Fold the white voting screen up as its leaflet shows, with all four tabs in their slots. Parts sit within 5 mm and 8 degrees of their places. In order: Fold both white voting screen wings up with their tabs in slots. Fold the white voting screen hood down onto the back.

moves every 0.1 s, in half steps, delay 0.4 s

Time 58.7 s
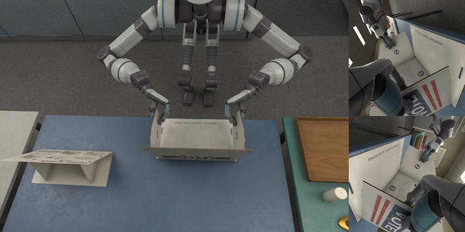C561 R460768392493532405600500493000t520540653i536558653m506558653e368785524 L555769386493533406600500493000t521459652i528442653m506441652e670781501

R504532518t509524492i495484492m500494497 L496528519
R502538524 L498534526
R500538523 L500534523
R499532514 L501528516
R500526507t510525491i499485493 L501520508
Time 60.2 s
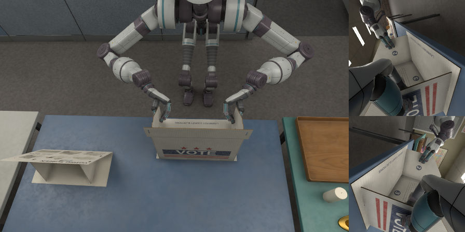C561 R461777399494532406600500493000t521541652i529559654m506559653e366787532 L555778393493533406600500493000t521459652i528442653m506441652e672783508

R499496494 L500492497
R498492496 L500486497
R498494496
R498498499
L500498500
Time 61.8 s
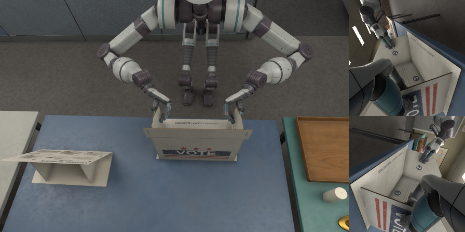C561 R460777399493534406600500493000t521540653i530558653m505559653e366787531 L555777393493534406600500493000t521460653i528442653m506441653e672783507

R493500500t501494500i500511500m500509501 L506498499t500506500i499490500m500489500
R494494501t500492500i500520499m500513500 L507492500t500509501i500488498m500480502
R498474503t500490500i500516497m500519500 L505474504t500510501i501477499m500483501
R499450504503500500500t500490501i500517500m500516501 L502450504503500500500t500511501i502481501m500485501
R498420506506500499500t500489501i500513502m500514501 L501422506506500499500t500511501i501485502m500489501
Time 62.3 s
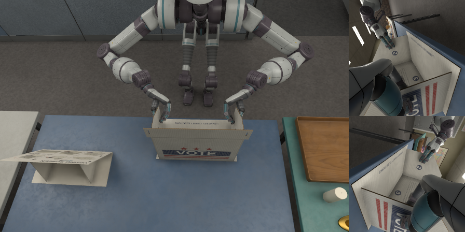C561 R460777399493534406600500493005t522537653i529562655m506563654e366786532 L555777393493534406600500493005t521463652i528438654m506437653e673782508

R498398506508500499500t500493500m500509500 L501400506507498500500t500506500e498464459
R498388503508498499500t500497500m500505500 L500390503507498500500e491466448
R498386496506498499500t500501500i500501500 L501388496507500500500t501499500m500499500e486466442
R498388486t500502500 L500390487506500499500t500498500
R498390479503500500500t500503500 L500392480t500497500
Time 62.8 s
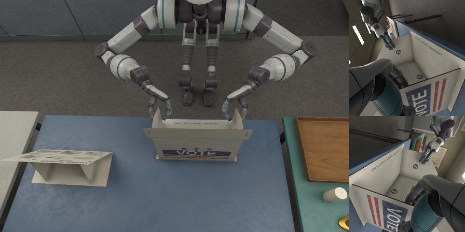C561 R459764400493536407600500493045t522522654i529588655m506587655e364779526 L556764394494536407600500493046t521478654i529412654m506412654e674775502

R500394470t500503500 L498396469t500497500
R500396460t500503500 L497396460t500497500
R503402450 L494402451
R504408441 L489408442
R509418427 L483418430t500499500
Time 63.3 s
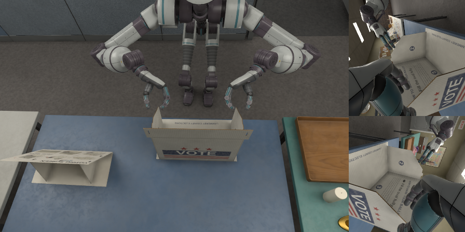C561 R458734397494540409600500494046t522523653i529590655m506590655e366767509 L556735391495541409600499494046t521477653i529410655m506410655e668766485

R514430418 L477430420
R519446407 L468446412499500502500
R522460400 L463460405
R525474396 L460474400
R528484399 L458484402
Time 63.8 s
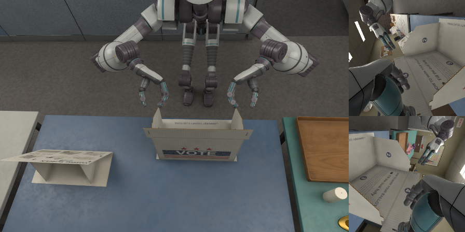C561 R460710381494541409600500494044t522525653i529590655m506590655e377756486 L553710376494541409600499494044t521474653i529410655m506410655e653757463

R522490417 L465492419
R517496440 L476496442499498502500
R507496470 L487498470
R503500492
hold
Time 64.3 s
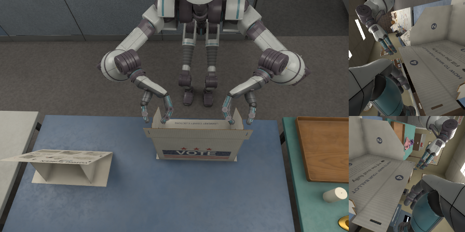C561 R467701355495541409600500494044t522525653i529590655m506590655e393748468 L543701350494541409600499493044t521474653i529410655m506410655e634751447

hold
hold
hold
R498502499
L500502500
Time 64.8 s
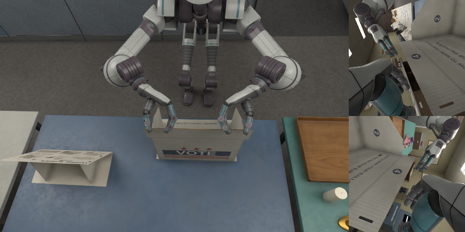C561 R469700349494541409600500494044t522525653i529590655m506590655e395748466 L541700345495541409600500494044t521474653i529410655m506410655e632751445

hold
hold
hold
R502520501 L500518500
R502538501 L500536500
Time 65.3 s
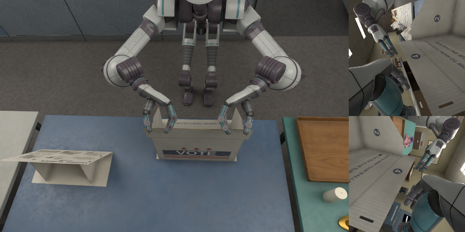C561 R469700349494540409600500494044t522525653i529590655m506590655e395748466 L541701345495541409600500494044t521474653i529410655m506410655e632751446

R502542501 L500540500
R500530503 L500528503
R500518510 L502518511
R501510518 L501514518i501500500
R503514530i501500500 L501516528i502500500
R504518538 L501520538
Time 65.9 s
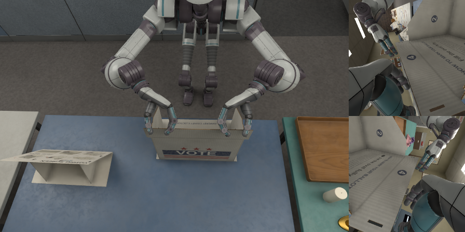C561 R469707349494540409600500494044t522525653i529590655m506590655e394753468 L541707345495541409600500494044t521474653i529410655m506410655e634756448

R503526547 L503528550
R503534552i502500499 L502536554i503500500
R505544551 L502546551
R504550545 L504552545
R504554538i501501500 L503556537500502497500
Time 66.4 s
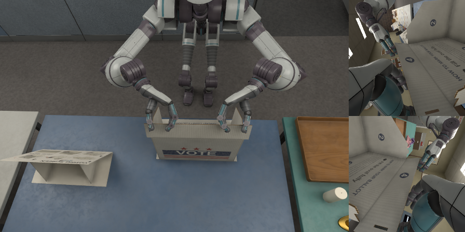C561 R469710357494540409600499493044t522525653i529590655m506590655e389757473 L541709353494541409600501494044t521474653i529410655m506410655e639759452

R503554530 L501556528
R503548520i501501501 L502550521
R502540511 L500542513
R501530506 L500534507
R500524500i500501500 L499526502
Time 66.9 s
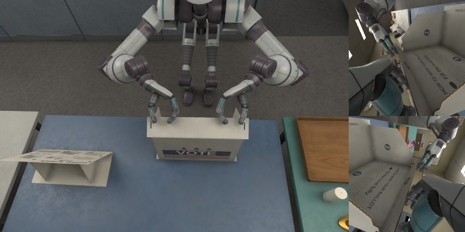C561 R470722370494540409600499493044t522525653i530589654m506590655e383765483 L542721365494540409600501494044t521474653i531410654m506410655e646766461

R500516500 L500518500
hold
hold
Ri503501501
hold
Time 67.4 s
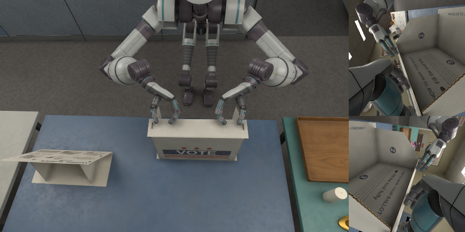C561 R470729373494539408600499493044t522525653i529590654m506590655e382769486 L542728368494539408600501494044t521474653i529410654m506410655e649770464

Li503500501
R501510496i503501500 L497512498
R501496496i504501500 L498498496
R501476496505498504500t499499500i504503500m500502500 L498480496505500496500t500501500i503498500m500498500
R499448502510498503500t499496500i503507500m500505500 L500452503510500497500t500505500i502494500m500495500
R495426514516500499500t500492500i499509500m500508500 L506428512515500496500t500508500i500491500m500492500
R489422532524500498500t500490500i498509500m500510500 L516424529522500497500t500510500i498490500m500490500
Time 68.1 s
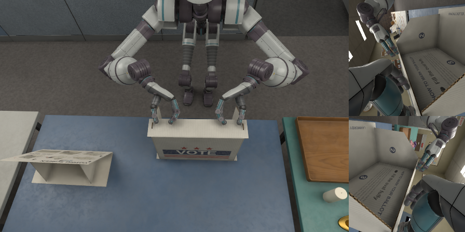C561 R470728373494540408600499493044t522525653i530590655m506590655e382769486 L542728368494540408600501494043t521474653i530411655m506410655e648770464

R485432544528500499500t500489500i498509500m500510500 L521432543530500497500t500511500i498490500m500489500
R481444553528500499500 L526444549530500497500
R477454558528502499500 L529454554528500499500
R476460562527502497500i499501500e485448504 L531460558528500499500
R478462563527500497500e484454508 L531464558526500499500
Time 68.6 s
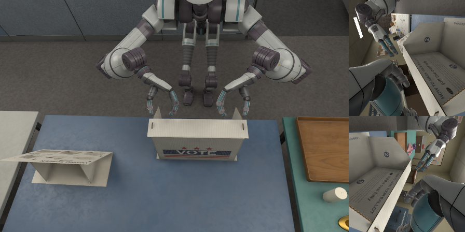C561 R468713378495554416600500494066t521515653i531602655m505602655e383754479 L545712374495554416600500494066t521485653i530398655m506398655e646756456

R481472553521500498500 L526472549521500498500
R487482538516500499500 L519482534516500499500
R494494518 L510494517508500499500
hold
hold
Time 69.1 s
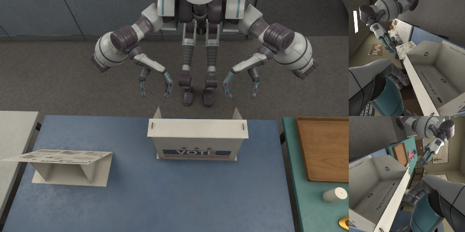C561 R462703395496571430600500494074t521511653i530605655m505605655e379742480 L553702389495572430600500493074t521489653i530395655m506394655e648745456

R500500500501500498500
hold
R500500500
L500500500
L500500500
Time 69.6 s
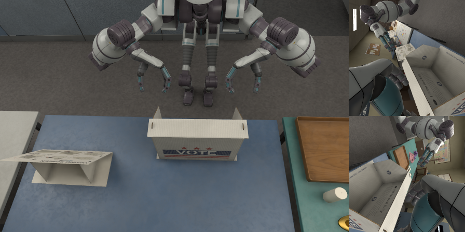C561 R462702397496574433600500494074t521511653i530605655m505605655e379740480 L554702391496574433600500493074t521489653i530395655m506394655e648743456

L499498502
R500498500
hold
hold
hold
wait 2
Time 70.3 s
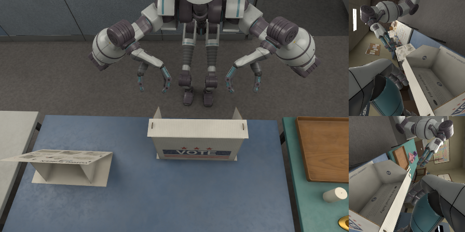C561 R462702397496574433600500494074t521511653i530605655m505605655e379740480 L554701392496574433600500494074t521489653i530395655m506394655e648743456

hold
hold
hold
hold
hold
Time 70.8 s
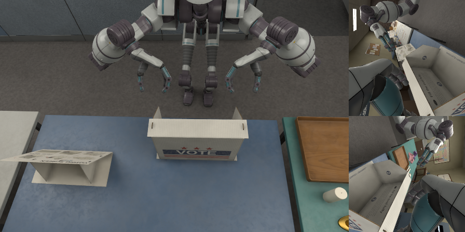C561 R462702397496574433600500494074t521511653i530605655m505605655e379740480 L554701392496574433600500493074t521489653i530395655m506394655e648743456

hold
hold
hold
hold
hold
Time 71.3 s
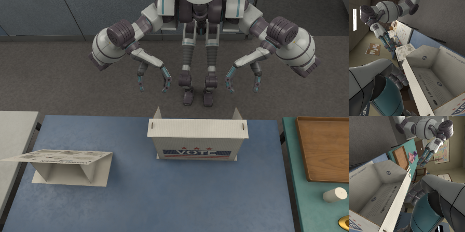C561 R462702397496574433600500494074t521511653i530605655m505605655e379740480 L554701392496574433600500493074t521489653i530395655m506394655e648743456

done
